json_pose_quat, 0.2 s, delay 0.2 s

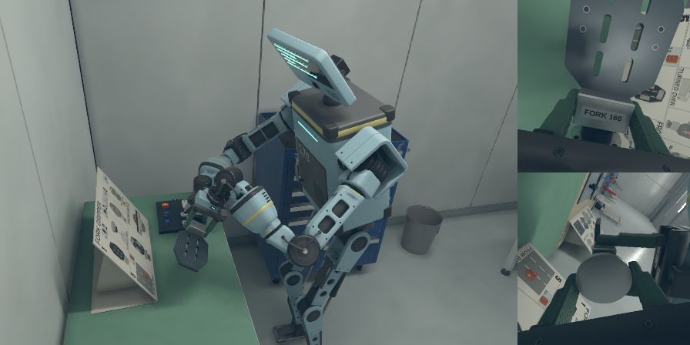R 541 114 169, 28 96 0, -67 20 72, 61. L 552 155 170, 50 -3 -87, 84 -24 49, 60. Camera 734 1199 1008, -30 -81 -51, -95 31 6
{"right": {"position": [0.541, 0.114, 0.169], "rotation": [0.355, -0.172, 0.687, 0.610], "gripper": 0.061}, "left": {"position": [0.552, 0.155, 0.170], "rotation": [0.173, 0.762, 0.594, 0.192], "gripper": 0.060}}

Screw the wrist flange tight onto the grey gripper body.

{"right": {"position": [0.541, 0.114, 0.170], "rotation": [0.307, -0.116, 0.696, 0.638], "gripper": 0.073}, "left": {"position": [0.552, 0.156, 0.171], "rotation": [0.171, 0.763, 0.591, 0.196], "gripper": 0.050}}
